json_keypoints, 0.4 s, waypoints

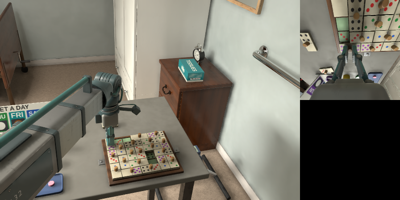R 375 -564 840, 0 0 -100, -88 48 0, 11. Base. Camera -230 -140 1485, 59 -60 -54, -69 -72 4
{"arm": {"points": [375.0, -564.3, 960.5, 388.5, -571.5, 840.5, 361.7, -556.8, 840.5]}, "base": [0.0, 0.0, 0.000]}

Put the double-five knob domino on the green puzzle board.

{"arm": {"points": [374.9, -564.3, 959.4, 395.0, -575.1, 839.4, 354.9, -553.1, 839.4]}, "base": [0.1, 0.1, 0.000]}
